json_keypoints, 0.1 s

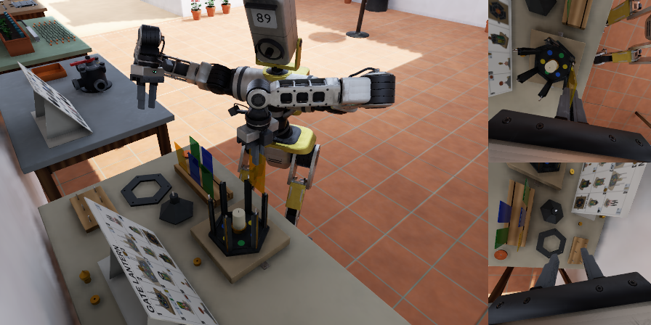R 346 -340 387, 39 0 -92, 92 0 39, 42. L 390 57 305, -1 -1 -100, -87 50 0, 2. Base. Camera 1084 309 873, -73 -31 -62, -38 93 -1
{"right": {"points": [299.8, -339.8, 497.9, 317.8, -339.6, 375.2, 375.2, -339.7, 399.5]}, "left": {"points": [390.4, 58.5, 425.5, 380.0, 62.9, 305.5, 399.4, 51.7, 305.5]}, "base": [0.0, 0.0, 0.000]}

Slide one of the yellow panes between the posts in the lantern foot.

{"right": {"points": [299.5, -339.8, 497.9, 317.5, -339.7, 375.3, 374.8, -339.8, 399.5]}, "left": {"points": [390.5, 58.7, 420.7, 381.0, 62.3, 300.8, 398.3, 52.3, 300.7]}}
